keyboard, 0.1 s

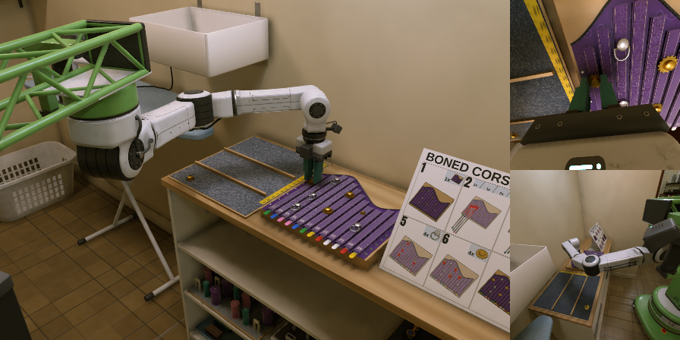R 151 693 1211, 0 100 0, 73 0 -69, 22. Base. Camera 752, -1 48 88, 100 3 0

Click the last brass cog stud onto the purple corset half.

> a5 r7 w1
